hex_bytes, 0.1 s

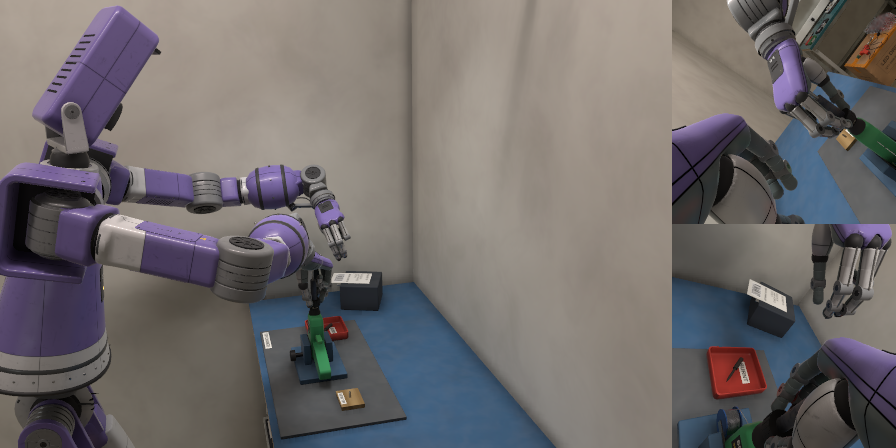R -77 596 1349, 0 100 0, 52 0 85, 19, tips 15 31 124, 23 65 125, 6 65 124, -10 41 58. L -12 536 1488, 35 91 -24, -8 28 96, 23, tips 15 -28 124, 23 -66 126, 7 -66 125, -10 -40 66. Base. Camera 771, -1 29 96, 100 4 0

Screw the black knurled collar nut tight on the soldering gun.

8058078007F380BA81F36800800800800800800800800800800800800800800800800800800C36800800800800800800800800800800800800800800800
